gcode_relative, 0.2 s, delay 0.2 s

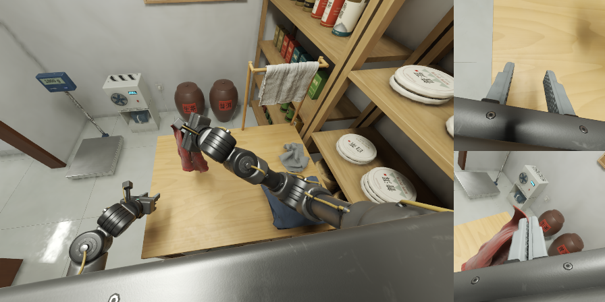R 546 84 1214, 77 54 -34, 59 -43 68, 2. L 421 265 946, 63 -14 -77, -21 -98 0, 41. Base. Head -9 54. Camera 122 -11 1625, 58 -9 -81, -15 -99 0

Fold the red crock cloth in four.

T1 G91 G1 X-4.1 Y11.1 Z-8.4 A5.2 B5.0 C-2.0 S0.0
